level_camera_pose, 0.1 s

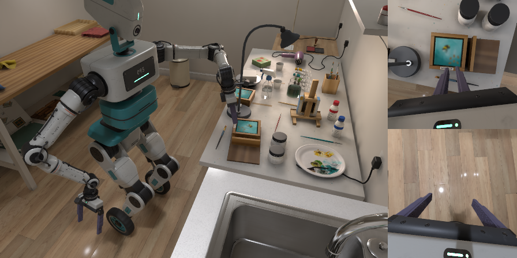R -560 1221 832, -18 94 -29, -85 0 52, 128. L 185 797 1135, 21 98 -1, 1 -1 -100, 21. Base. Camera 1651, -1 60 80, 100 2 0
R360805458482594471415500552128 L546699534521598499501499400021 B500500500

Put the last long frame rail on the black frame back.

L553700522522597497491499400021
